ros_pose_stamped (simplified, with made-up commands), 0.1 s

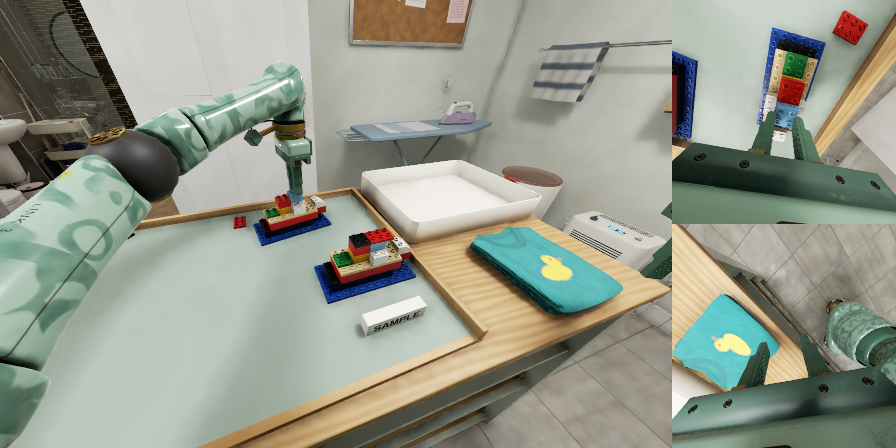R 557 -318 137, 0 -1 -100, -99 -16 0, 42. L 670 302 124, 0 0 -100, 66 75 0, 24. Base. Head 20 35. Camera 224 30 369, 77 28 -57, 34 -94 0
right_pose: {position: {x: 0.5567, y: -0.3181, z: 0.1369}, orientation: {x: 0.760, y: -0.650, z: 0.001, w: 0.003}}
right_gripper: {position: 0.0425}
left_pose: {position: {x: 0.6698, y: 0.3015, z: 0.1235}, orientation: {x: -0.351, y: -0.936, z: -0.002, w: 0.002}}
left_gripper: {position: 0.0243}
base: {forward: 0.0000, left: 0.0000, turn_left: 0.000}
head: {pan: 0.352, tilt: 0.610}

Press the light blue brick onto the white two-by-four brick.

right_pose: {position: {x: 0.5566, y: -0.3180, z: 0.1370}, orientation: {x: 0.760, y: -0.650, z: 0.002, w: 0.003}}
left_pose: {position: {x: 0.6693, y: 0.3021, z: 0.1188}, orientation: {x: -0.351, y: -0.937, z: -0.001, w: 0.002}}
left_gripper: {position: 0.0000}
